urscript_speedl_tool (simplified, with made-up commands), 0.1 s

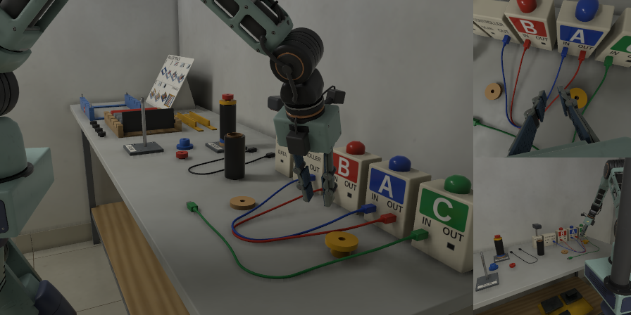R 155 291 736, 23 91 33, 83 -1 -56, 30. Base. Camera 1244, 0 29 96, 100 0 0

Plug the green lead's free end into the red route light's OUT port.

speedl(in_tool([0.011, -0.243, 0.003, 0.39, -0.01, -0.96]), a=5)
rq_move(200)
set_base([0.000, 0.000, 0.00])
